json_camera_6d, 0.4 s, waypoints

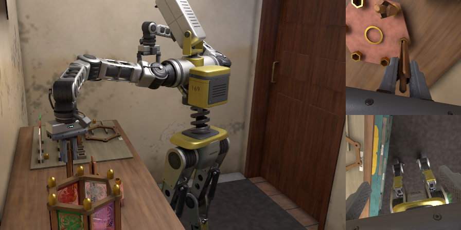R -126 -245 1776, -3 95 30, 72 -19 67, 110. L -320 129 1042, -3 95 31, -76 18 -63, 18. Base. Camera 633, 3 -95 -30
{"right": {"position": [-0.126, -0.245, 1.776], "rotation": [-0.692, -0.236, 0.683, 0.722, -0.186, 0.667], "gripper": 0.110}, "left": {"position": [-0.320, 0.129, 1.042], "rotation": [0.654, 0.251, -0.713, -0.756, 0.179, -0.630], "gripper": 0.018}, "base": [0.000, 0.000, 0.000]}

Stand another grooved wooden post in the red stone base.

{"right": {"position": [-0.126, -0.245, 1.776], "rotation": [-0.692, -0.236, 0.683, 0.722, -0.186, 0.667], "gripper": 0.110}, "left": {"position": [-0.321, 0.135, 1.045], "rotation": [0.648, 0.252, -0.719, -0.761, 0.175, -0.625], "gripper": 0.000}, "base": [0.000, 0.000, 0.000]}
